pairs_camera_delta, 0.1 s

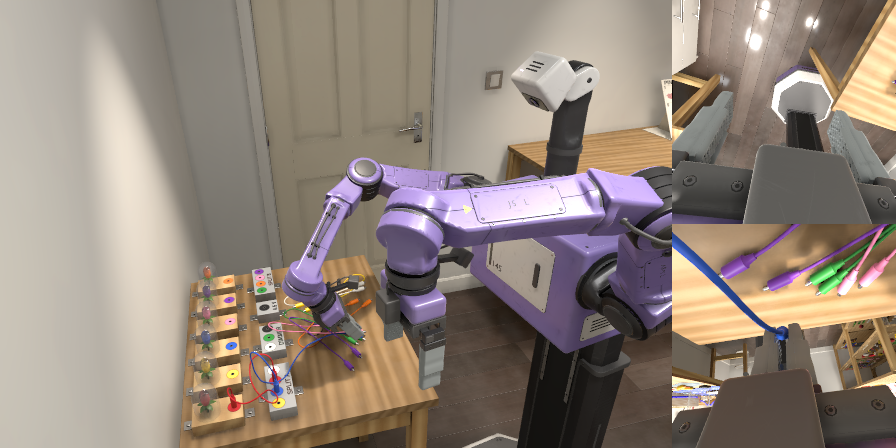R 48 262 1211, 59 64 49, -23 -44 87, 10. L 106 184 705, 5 88 47, -36 -42 83, 94. Base. Camera 882, -6 -88 -47

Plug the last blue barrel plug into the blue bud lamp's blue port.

R: position x=-44 y=-37 z=-10 rotation rx=-3.9 ry=-7.8 rz=+15.1 grip=-10 | L: position x=+0 y=+0 z=+0 | base forward=+0 left=+0 turn_left=+0.0
